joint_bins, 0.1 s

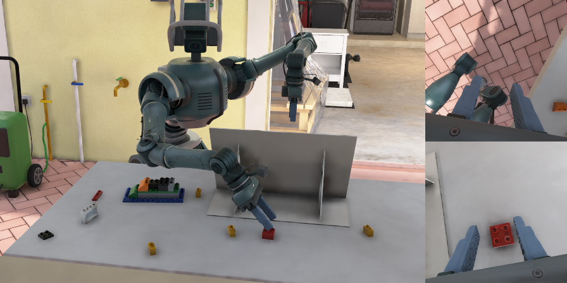R joints 62 47 -42 57 -103 65 -28, 669 -405 50, 57 28 -77, 43 -90 -1, 47. L joints 125 39 -108 113 -63 85 -75, 388 139 173, 0 0 -100, 61 -80 0, 40. Torso joints 223. Base. Camera 1402 -1509 737, -61 72 -33, 76 65 1

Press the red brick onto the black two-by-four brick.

127 127 128 126 129 126 126 110 128 128 128 128 128 128 128 92 128 128 128 128
